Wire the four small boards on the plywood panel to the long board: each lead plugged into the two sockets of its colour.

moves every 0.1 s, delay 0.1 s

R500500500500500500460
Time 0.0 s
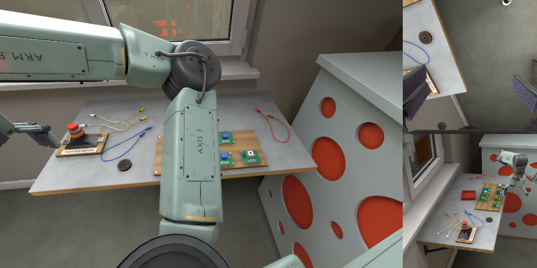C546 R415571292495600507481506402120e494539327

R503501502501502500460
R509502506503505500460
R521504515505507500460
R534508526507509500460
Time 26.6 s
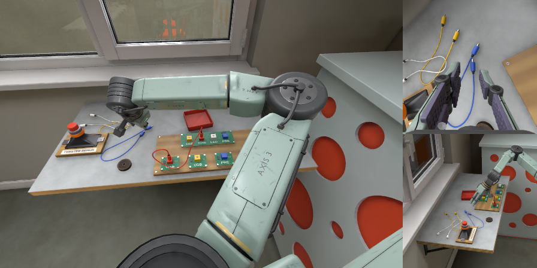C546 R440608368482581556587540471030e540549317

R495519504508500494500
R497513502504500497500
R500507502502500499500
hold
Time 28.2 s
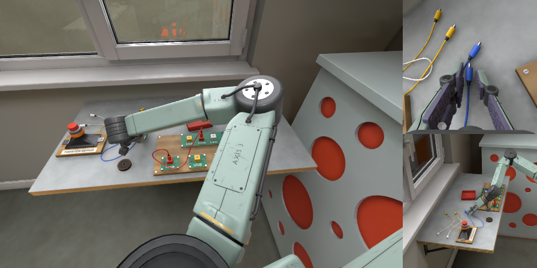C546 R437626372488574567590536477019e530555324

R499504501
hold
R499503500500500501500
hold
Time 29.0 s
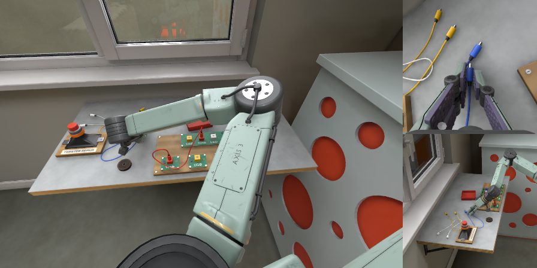C546 R436626373488573567590536476010e530555324

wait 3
R503494499
R506485499499501501500
R513471499498505507500
R521462499497510513500
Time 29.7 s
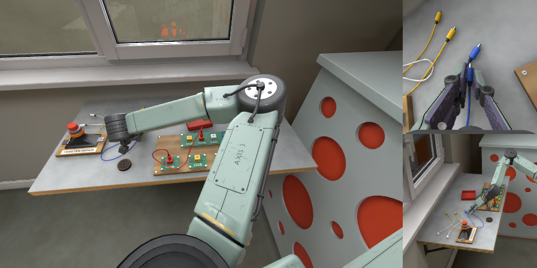C546 R437623372488574566590536476010e532553323

R527460498495512517500e540499474
R531462498495513519500
R534466498494514519500
R537469497494514520500
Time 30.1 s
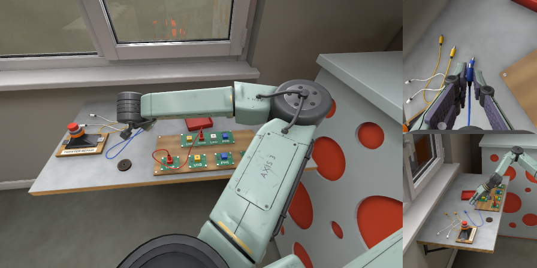C546 R448608371482575564575553460010e547552313

R538473497493514520500
R540476498492514519500
R541480497492514519500
R542484497492515519500
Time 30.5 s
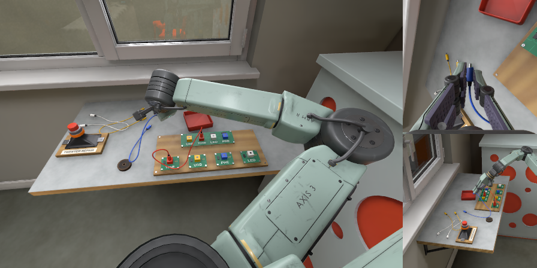C546 R464595370473575561547565441010e564557297

R542488497491515520500
R541491497490514519500
R543494497489515519500
R542498497489515519500
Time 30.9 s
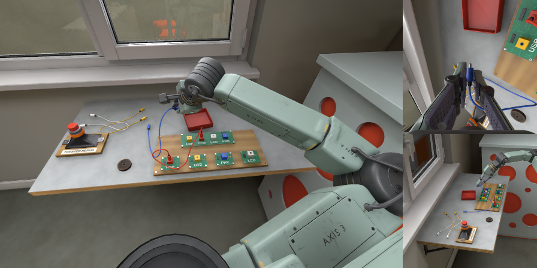C546 R482590369464573558513565425010e575567282

R542502497489515519500
R541506496489514519500
R541510496488514519500
R539514497487514518500
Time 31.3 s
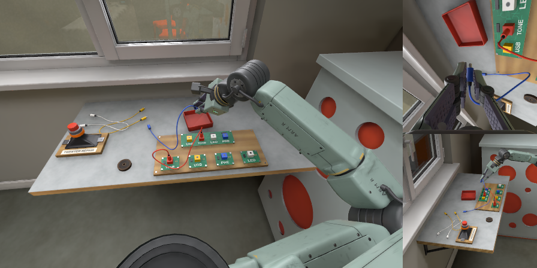C546 R500590367456571555478551417010e580579268

R538518497486514518500
R536522497486514518500
R532526498486513517500
R527528498487512516500
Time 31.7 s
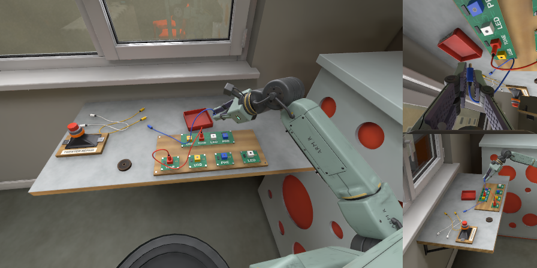C546 R517597366447568551450524417010e581590258

R520527498488511513500
R514523499490509510500
R508517500494505506500
R504512500497502503500
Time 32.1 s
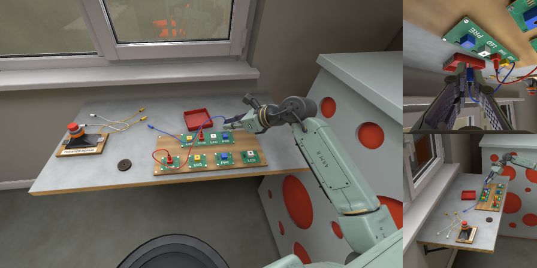C546 R526608365442566548435498424010e581598253

R501506499499501501500
hold
hold
hold
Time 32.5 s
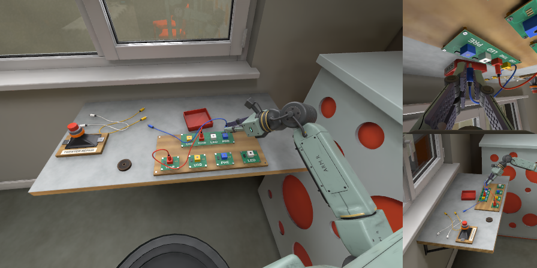C546 R527611365441565548434494425010e580600252

R500501501502499500500
R501502501504498500500
R501503500506497500500
R501504500507496500500
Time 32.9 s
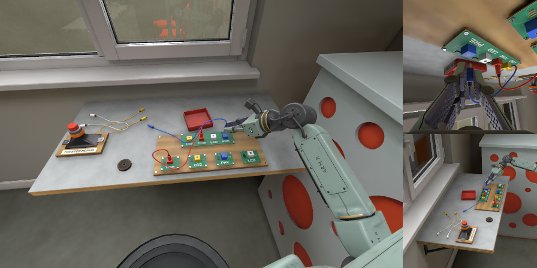C546 R527612365440564548435496424010e580602251

R501503500506496500500
R501502501504497500500
R500501500502499500500
hold
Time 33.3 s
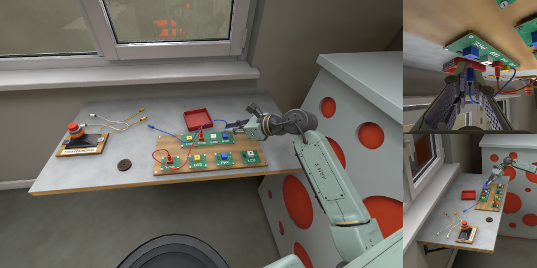C546 R527613365438560550439503421010e579607250

hold
hold
R501502500
R501504500500500499500
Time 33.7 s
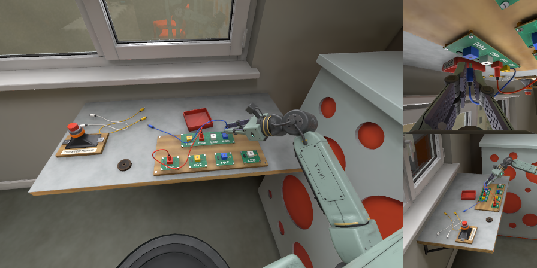C546 R527613365438559551439503421010e578607250

R500506500
R500507500
R500507500
R500506500
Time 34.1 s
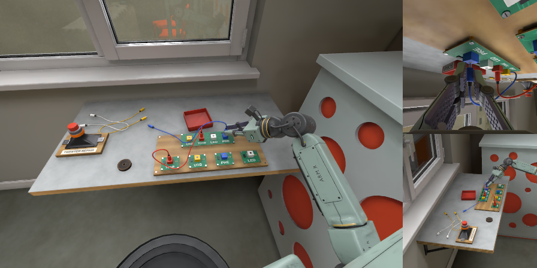C546 R527616365438560551439504421010e578608249

R500507500
R500508500
R500509501499500499500
R500510501
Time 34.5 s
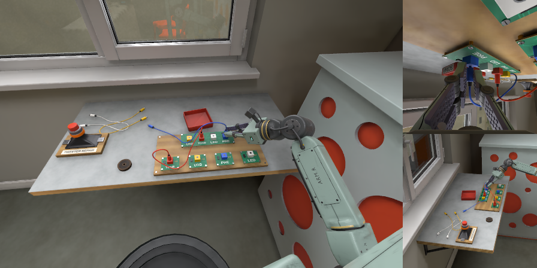C546 R527618365438559551439504421010e578610249

R500509501
R500511501
hold
hold
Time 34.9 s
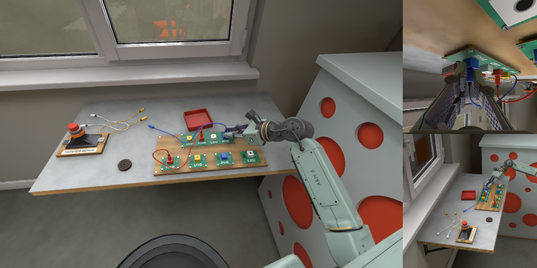C546 R527618365437558552439504421010e577611249

R500512501
R500514501
hold
hold
